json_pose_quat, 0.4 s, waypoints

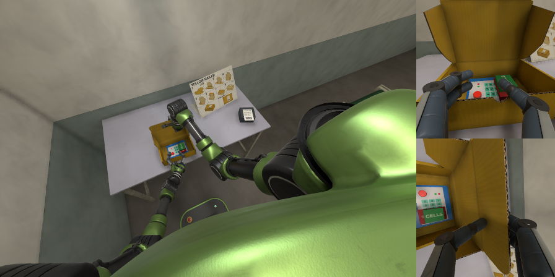R 653 -38 260, 64 19 -74, 76 -2 65, 0, tips 0 -6 139, 12 11 143, -12 9 142. L 536 21 89, 99 -11 -12, -12 -99 -11, 45, tips 0 31 146, 12 -30 147, -12 -31 147. Base. Camera 88 -26 972, 45 -21 -87, -42 -91 0
{"right": {"position": [0.653, -0.038, 0.260], "rotation": [0.179, 0.641, 0.678, 0.313], "gripper": 0.000, "thumb": [0.000, -0.006, 0.139], "index": [0.012, 0.011, 0.143], "middle": [-0.012, 0.009, 0.142]}, "left": {"position": [0.536, 0.021, 0.089], "rotation": [0.001, -0.742, 0.083, -0.665], "gripper": 0.045, "thumb": [0.000, 0.031, 0.146], "index": [0.012, -0.030, 0.147], "middle": [-0.012, -0.031, 0.147]}, "base": [0.000, 0.000, 0.000]}

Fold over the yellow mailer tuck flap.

{"right": {"position": [0.638, -0.038, 0.252], "rotation": [0.176, 0.642, 0.678, 0.312], "thumb": [0.000, 0.010, 0.132], "index": [0.012, -0.008, 0.135], "middle": [-0.012, -0.006, 0.136]}, "left": {"position": [0.531, 0.024, 0.074], "rotation": [0.013, -0.742, 0.089, -0.664], "gripper": 0.053, "thumb": [0.000, 0.040, 0.146], "middle": [-0.012, -0.029, 0.146]}}
